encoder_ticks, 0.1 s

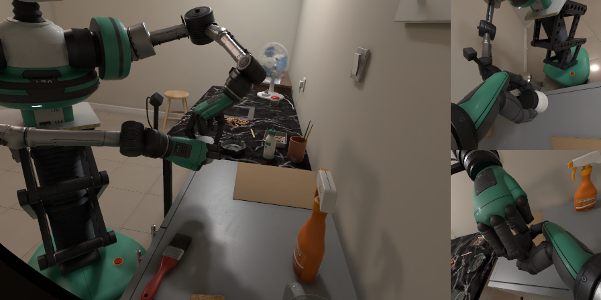R joints 74 -5 -82 63 -76 28 -151, 449 326 141, -52 70 -49, 81 59 -1, 48, tips 13 14 124, 25 77 126, 7 79 126, -10 43 56, -22 42 51. L joints -40 122 32 85 150 -83 -109, 449 328 175, 1 -1 -100, 40 91 -1, 43, tips 11 -18 124, 25 -75 125, 6 -78 126, -10 -43 55, -22 -42 50. Torso joints 240. Camera 1023 -50 479, -71 56 -44, 59 81 8
2895,1994,1113,2764,1187,2367,327,48,13,14,124,25,77,126,7,79,126,-10,43,56,-22,42,51,1590,3431,2418,3016,3756,1102,805,43,11,-18,124,25,-75,125,6,-78,126,-10,-43,55,-22,-42,50,240

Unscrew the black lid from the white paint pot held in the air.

2900,1999,1100,2774,1173,2348,355,34,22,49,115,22,58,121,6,57,119,-10,44,56,-21,42,51,1599,3422,2413,3025,3755,1117,829,29,28,-54,112,22,-57,120,5,-56,119,-10,-44,55,-22,-42,50,240
